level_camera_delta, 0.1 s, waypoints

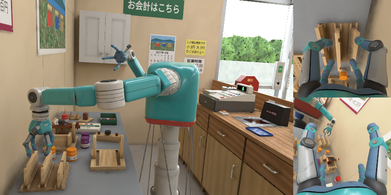R -201 55 1540, -36 7 -93, -92 13 37, 126, tips 0 -73 123, 72 0 123, 0 72 123, -72 0 123. L -386 403 895, -2 100 -1, -56 -2 -83, 66, tips 0 44 124, 35 0 124, 0 -36 124, -35 0 124. Base. Camera 1332, 1 19 98, 100 -6 0

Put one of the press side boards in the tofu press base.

R500500500 L500502496500500499478t500484500i492500500m500508500r508500500 B499500500
